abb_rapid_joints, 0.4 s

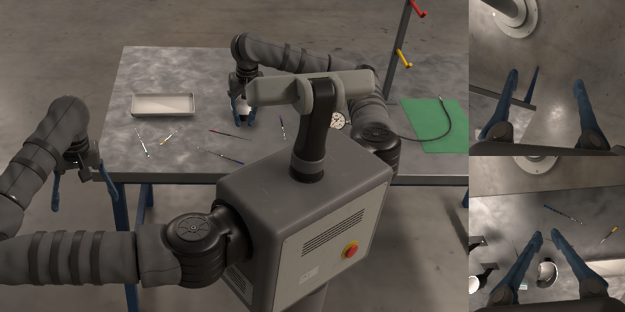R joints 81 48 -70 103 135 -132 131, 522 -254 134, 0 -1 -100, 49 87 0, 20. L joints 87 63 -70 120 146 -133 86, 430 300 177, 0 0 -100, 35 94 0, 124. Camera -491 585 1090, 60 -48 -64, -60 -80 4
T_ROB_R: MoveAbsJ [80.5,48.0,-69.6,103.2,134.9,-132.1,131.0], vmax, fine, tool0;
T_ROB_R: g_MoveTo 19.6;
T_ROB_L: MoveAbsJ [86.8,62.9,-70.4,120.0,146.3,-133.1,86.3], vmax, fine, tool0;
T_ROB_L: g_MoveTo 124.0;

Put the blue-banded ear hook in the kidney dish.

T_ROB_R: MoveAbsJ [66.8,42.1,-60.8,103.6,126.6,-135.3,94.6], vmax, fine, tool0;
